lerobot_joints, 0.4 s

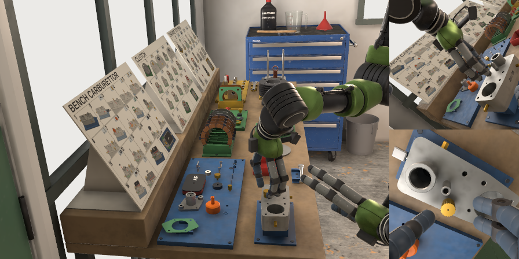R joints -35 9 91 -39 -105 -87, 469 -25 92, 0 3 -100, -39 92 3, 40, tips 0 -29 146, 12 28 147, -12 28 146. L joints 31 -19 101 59 -108 -63, 380 136 163, 56 -83 6, -51 -40 -76, 126, tips 0 75 145, 12 -74 147, -12 -74 147. Torso joints 776. Base. Camera 622 869 608, 1 -93 -37, -100 1 -6
{"right_j1.pos": -35.2, "right_j2.pos": 9.3, "right_j3.pos": 91.3, "right_j4.pos": -39.1, "right_j5.pos": -105.4, "right_j6.pos": -86.8, "right_grip.pos": 32, "right_thumb_x.pos": 0.0, "right_thumb_y.pos": -29.1, "right_thumb_z.pos": 145.8, "right_index_x.pos": 11.5, "right_index_y.pos": 27.9, "right_index_z.pos": 146.7, "right_middle_x.pos": -11.5, "right_middle_y.pos": 27.9, "right_middle_z.pos": 146.3, "left_j1.pos": 31.4, "left_j2.pos": -19.2, "left_j3.pos": 101.1, "left_j4.pos": 58.7, "left_j5.pos": -108.1, "left_j6.pos": -63.4, "left_grip.pos": 100, "left_thumb_x.pos": 0.0, "left_thumb_y.pos": 75.2, "left_thumb_z.pos": 145.4, "left_index_x.pos": 11.5, "left_index_y.pos": -74.1, "left_index_z.pos": 146.5, "left_middle_x.pos": -11.5, "left_middle_y.pos": -74.1, "left_middle_z.pos": 146.5, "t1.pos": 776.4, "forward.pos": 0.0, "left.pos": 0.0, "turn_left.pos": 0.0}

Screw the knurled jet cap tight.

{"right_j1.pos": -37.4, "right_j2.pos": 7.3, "right_j3.pos": 94.0, "right_j4.pos": -39.5, "right_j5.pos": -95.4, "right_j6.pos": -101.0, "right_grip.pos": 32, "right_thumb_x.pos": 0.0, "right_thumb_y.pos": -29.2, "right_thumb_z.pos": 145.7, "right_index_x.pos": 11.5, "right_index_y.pos": 27.6, "right_index_z.pos": 146.7, "right_middle_x.pos": -11.5, "right_middle_y.pos": 28.1, "right_middle_z.pos": 146.3, "left_j1.pos": 31.4, "left_j2.pos": -19.2, "left_j3.pos": 101.1, "left_j4.pos": 58.7, "left_j5.pos": -108.1, "left_j6.pos": -63.3, "left_grip.pos": 100, "left_thumb_x.pos": 0.0, "left_thumb_y.pos": 75.2, "left_thumb_z.pos": 145.4, "left_index_x.pos": 11.5, "left_index_y.pos": -74.1, "left_index_z.pos": 146.5, "left_middle_x.pos": -11.5, "left_middle_y.pos": -74.1, "left_middle_z.pos": 146.5, "t1.pos": 776.4, "forward.pos": 0.1, "left.pos": 0.0, "turn_left.pos": 0.0}
